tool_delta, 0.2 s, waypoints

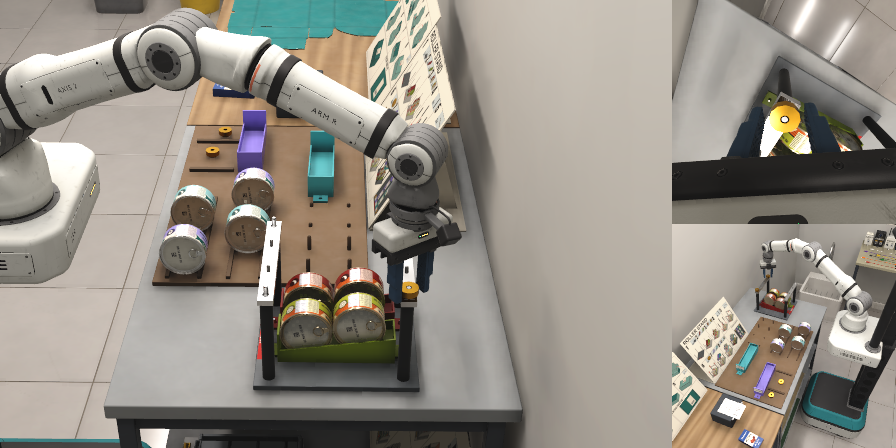R 115 858 1169, 0 100 -1, -83 -1 -56, 40. Base. Camera 1044, 0 54 84, 100 -1 0

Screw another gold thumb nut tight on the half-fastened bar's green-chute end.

R500500500500500472483 B500500500
